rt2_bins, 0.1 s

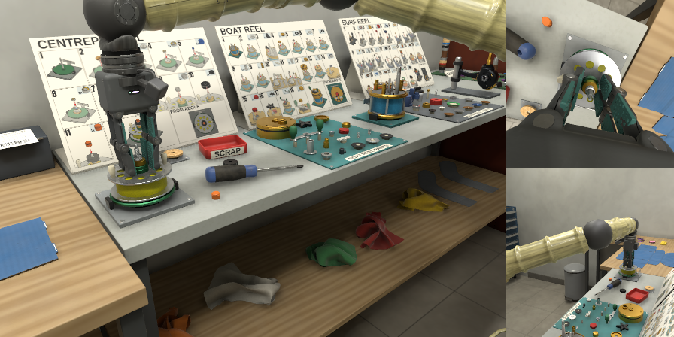R 897 -59 81, 0 0 -100, 74 67 0, 29. Base. Camera 641 521 313, 10 -91 -39, -100 -9 -3

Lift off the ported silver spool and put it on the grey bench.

0 128 128 128 128 128 128 255 128 128 128
